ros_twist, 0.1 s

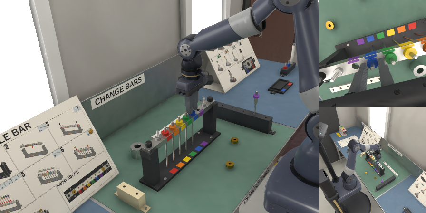R 484 51 173, 0 0 -100, -1 100 0, 24. Base. Camera -71 863 712, 58 -67 -47, -77 -63 -6

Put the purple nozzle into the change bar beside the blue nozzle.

twist: {linear: {x: -0.004, y: 0.004, z: 0.082}, angular: {x: 0.00, y: 0.00, z: 0.00}}
gripper: {position: 0.024}
cmd_vel: {linear: {x: 0.000, y: 0.000}, angular: {z: 0.00}}
